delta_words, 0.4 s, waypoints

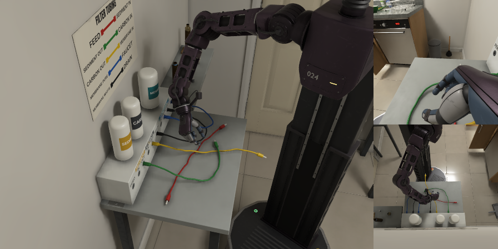R 52 899 924, 65 75 -14, -39 17 -90, 17, tips 13 19 104, 13 60 105, 5 37 62, -9 33 56, -18 33 50. Base. Camera 1851, 0 67 75, 100 0 0

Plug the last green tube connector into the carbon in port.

R right 27 down 3 away 12 tipnear 2 ccw 28 tipleft 2t500500500i500500500m500500500r500501500l500500500 B500500500
